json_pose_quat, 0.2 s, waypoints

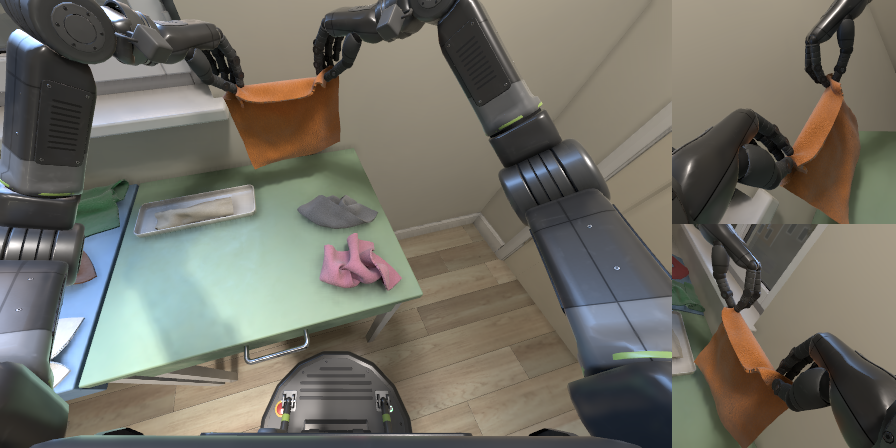R 651 18 1077, 21 37 -91, 47 78 42, 2, tips 19 43 122, 20 61 126, 4 60 125, -13 55 122, -28 57 110. L 605 197 1075, 36 -22 -91, -78 46 -42, 0, tips 14 -43 122, 21 -57 125, 4 -57 124, -13 -52 122, -28 -55 109. Base. Head 0 48. Camera 130 1 1291, 58 0 -82, 0 -100 0
{"right": {"position": [0.651, 0.018, 1.077], "rotation": [0.053, 0.260, 0.941, 0.209], "gripper": 0.002, "thumb": [0.019, 0.043, 0.122], "index": [0.020, 0.061, 0.126], "middle": [0.004, 0.060, 0.125], "ring": [-0.013, 0.055, 0.122], "little": [-0.028, 0.057, 0.110]}, "left": {"position": [0.605, 0.197, 1.075], "rotation": [0.104, -0.485, 0.848, -0.186], "gripper": 0.000, "thumb": [0.014, -0.043, 0.122], "index": [0.021, -0.057, 0.125], "middle": [0.004, -0.057, 0.124], "ring": [-0.013, -0.052, 0.122], "little": [-0.028, -0.055, 0.109]}, "base": [0.000, 0.000, 0.000], "head": [0.001, 0.837]}

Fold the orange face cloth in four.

{"right": {"gripper": 0.000, "thumb": [0.017, 0.052, 0.119], "index": [0.020, 0.051, 0.122], "middle": [0.004, 0.056, 0.123], "little": [-0.028, 0.058, 0.110]}, "left": {"thumb": [0.017, -0.052, 0.118], "index": [0.021, -0.049, 0.122], "middle": [0.004, -0.054, 0.123], "little": [-0.028, -0.054, 0.109]}, "head": [0.003, 0.837]}
